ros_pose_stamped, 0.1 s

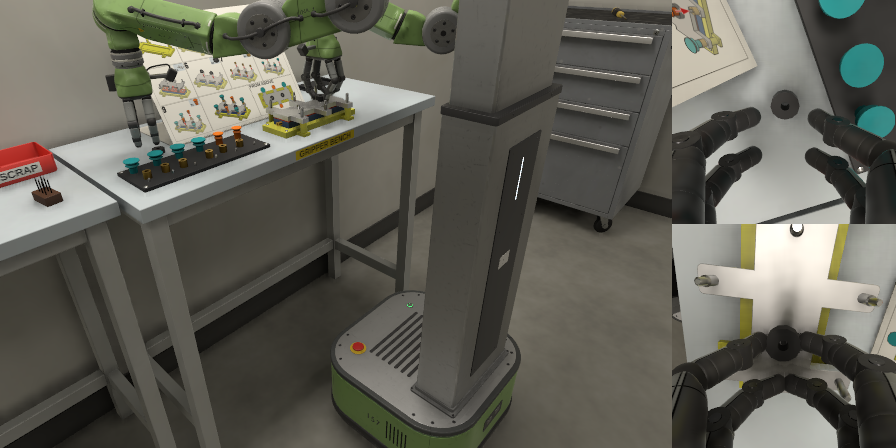R 376 0 923, 0 0 -100, 99 14 0, 22, tips 19 -19 146, 18 19 146, -18 6 142, -18 -6 142. L 480 452 908, 0 0 -100, -91 42 0, 37, tips 18 26 147, 18 -27 147, -18 -26 147, -18 27 147. Base. Camera -509 877 1258, 60 -62 -51, -72 -69 -2
right_pose: {position: {x: 0.3761, y: 0.0000, z: 0.9225}, orientation: {x: -0.655, y: -0.755, z: 0.000, w: 0.002}}
right_gripper: {position: 0.0220}
right_thumb: {thumb_x: 0.0190, thumb_y: -0.0191, thumb_z: 0.1463}
right_index: {index_x: 0.0184, index_y: 0.0189, index_z: 0.1463}
right_middle: {middle_x: -0.0184, middle_y: 0.0060, middle_z: 0.1419}
right_ring: {ring_x: -0.0184, ring_y: -0.0056, ring_z: 0.1420}
left_pose: {position: {x: 0.4801, y: 0.4525, z: 0.9078}, orientation: {x: 0.539, y: -0.843, z: 0.001, w: 0.001}}
left_gripper: {position: 0.0367}
left_thumb: {thumb_x: 0.0184, thumb_y: 0.0262, thumb_z: 0.1467}
left_index: {index_x: 0.0184, index_y: -0.0266, index_z: 0.1466}
left_middle: {middle_x: -0.0184, middle_y: -0.0265, middle_z: 0.1467}
left_ring: {ring_x: -0.0184, ring_y: 0.0266, ring_z: 0.1466}
base: {forward: 0.0000, left: 0.0000, turn_left: 0.000}

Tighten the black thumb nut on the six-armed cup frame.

right_pose: {position: {x: 0.3795, y: 0.0000, z: 0.9221}, orientation: {x: -0.577, y: -0.817, z: 0.001, w: 0.002}}
right_gripper: {position: 0.0224}
right_thumb: {thumb_x: 0.0190, thumb_y: -0.0202, thumb_z: 0.1463}
right_index: {index_x: 0.0184, index_y: 0.0199, index_z: 0.1463}
right_middle: {middle_x: -0.0184, middle_y: 0.0069, middle_z: 0.1417}
right_ring: {ring_x: -0.0184, ring_y: -0.0066, ring_z: 0.1418}
left_pose: {position: {x: 0.4799, y: 0.4524, z: 0.9079}, orientation: {x: 0.539, y: -0.843, z: 0.001, w: 0.001}}
left_gripper: {position: 0.0366}
left_index: {index_x: 0.0184, index_y: -0.0266, index_z: 0.1467}
left_middle: {middle_x: -0.0184, middle_y: -0.0268, middle_z: 0.1468}
base: {forward: -0.0002, left: 0.0002, turn_left: 0.000}
